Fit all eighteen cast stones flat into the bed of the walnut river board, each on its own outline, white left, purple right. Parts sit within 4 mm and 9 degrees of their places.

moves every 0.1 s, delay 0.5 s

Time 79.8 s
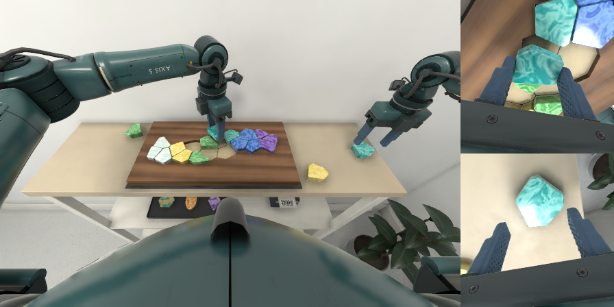C550 R607594336499600501599501490067e628533264 L491592345500600499549500413050e424536311 E500550

R500508499499500500500 L501507499501499499500
R500512500 L501510499
R500513500 L500512500
R500512500 L499512501
R500510500 L499510501
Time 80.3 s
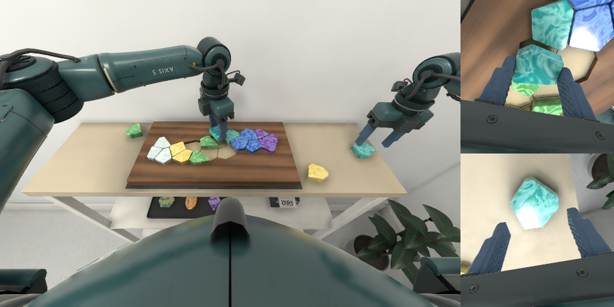C550 R607595336500600501599500490067e628533264 L492592345500600499548500412050e424537311 E500550

R500507500 L500506501
R500505500 L500504500
R500502500 L500502500
L500501500
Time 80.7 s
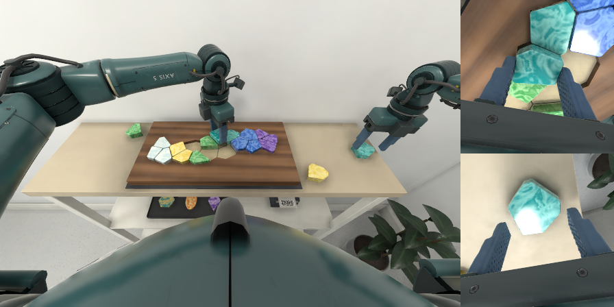C550 R607600335500600499599500490067e628535265 L492597345501600500549500413050e424539311 E500550

hold
hold
R500500500500500500484 L500500500500500500510
L500500500500500500504
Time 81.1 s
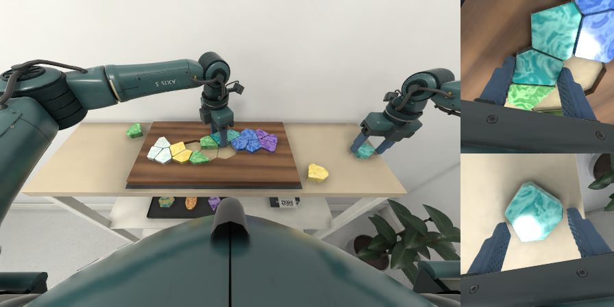C550 R607603336500600500599500490067e627535265 L492599345501600500549500413050e424540311 E500550

hold
hold
hold
hold
R500497500500500500490 L500497500
